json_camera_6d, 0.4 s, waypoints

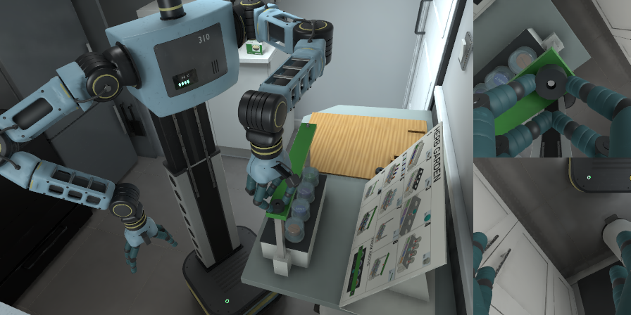R -249 277 943, 14 77 63, 80 -46 39, 112, tips 19 -66 131, 19 66 131, -19 66 131, -19 -66 131. L 77 89 694, 14 77 63, -86 41 -30, 22, tips 18 18 130, 19 -20 131, -19 -5 126, -19 5 126. Base. Camera 761, -14 -77 -62
{"right": {"position": [-0.249, 0.277, 0.943], "rotation": [-0.586, -0.447, 0.676, 0.799, -0.460, 0.388], "gripper": 0.112, "thumb": [0.019, -0.066, 0.131], "index": [0.019, 0.066, 0.131], "middle": [-0.019, 0.066, 0.131], "ring": [-0.019, -0.066, 0.131]}, "left": {"position": [0.077, 0.089, 0.694], "rotation": [0.486, 0.496, -0.720, -0.862, 0.406, -0.302], "gripper": 0.022, "thumb": [0.018, 0.018, 0.130], "index": [0.019, -0.020, 0.131], "middle": [-0.019, -0.005, 0.126], "ring": [-0.019, 0.005, 0.126]}, "base": [0.000, 0.000, 0.000]}

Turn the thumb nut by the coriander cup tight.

{"right": {"position": [-0.250, 0.277, 0.943], "rotation": [-0.586, -0.447, 0.676, 0.799, -0.459, 0.389], "gripper": 0.112, "thumb": [0.019, -0.066, 0.131], "index": [0.019, 0.066, 0.131], "middle": [-0.019, 0.066, 0.131], "ring": [-0.019, -0.066, 0.131]}, "left": {"position": [0.084, 0.086, 0.695], "rotation": [0.058, 0.623, -0.780, -0.988, 0.145, 0.043], "gripper": 0.007, "thumb": [0.018, -0.015, 0.110], "index": [0.019, 0.029, 0.093], "middle": [-0.019, 0.028, 0.098], "ring": [-0.019, -0.027, 0.098]}, "base": [0.000, 0.000, 0.000]}
